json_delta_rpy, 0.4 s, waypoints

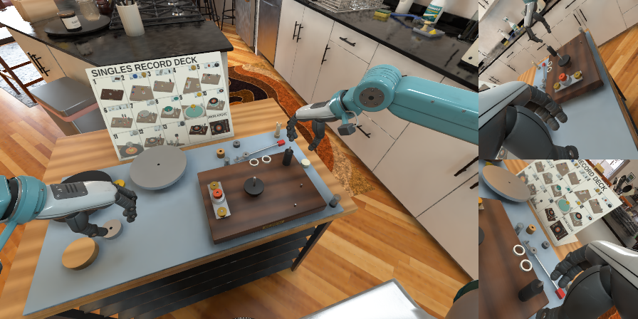R 495 -321 156, -1 0 -100, 89 46 0, 42, tips 15 18 125, 24 76 125, 6 75 125. L 387 151 173, 1 0 -100, -42 91 0, 34, tips 15 -22 124, 24 -71 125, 6 -71 125. Base. Head -18 49. Camera 143 -24 561, 63 -20 -75, -30 -95 0

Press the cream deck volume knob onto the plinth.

{"right": {"position": {"x": 16.3, "y": -50.0, "z": -72.2}, "rotation": {"roll": -0.4, "pitch": -0.1, "yaw": -7.0}, "grip": 0.45, "thumb": {"thumb_x": 0.1, "thumb_y": -0.7, "thumb_z": -0.1}, "index": {"index_x": 0.2, "index_y": -0.4, "index_z": 0.2}, "middle": {"middle_x": 0.0, "middle_y": -0.2, "middle_z": 0.5}}, "left": {"position": {"x": 0.0, "y": -0.1, "z": -0.2}, "thumb": {"thumb_x": 0.1, "thumb_y": 0.2, "thumb_z": 0.0}, "index": {"index_x": 0.0, "index_y": -0.1, "index_z": 0.0}, "middle": {"middle_x": 0.0, "middle_y": -0.1, "middle_z": 0.0}}}
